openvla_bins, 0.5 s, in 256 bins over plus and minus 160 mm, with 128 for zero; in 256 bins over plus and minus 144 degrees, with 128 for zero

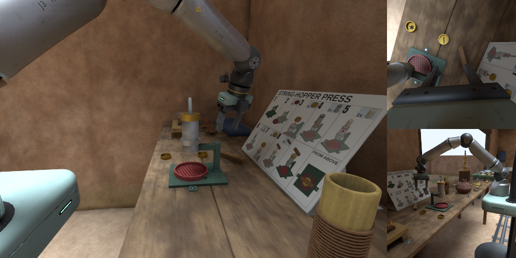R 118 -8 621, -17 86 49, 85 -12 50, 64. Base. Camera 1052, -1 -97 -25

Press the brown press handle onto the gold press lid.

159 183 161 132 119 129 141 128 128 128
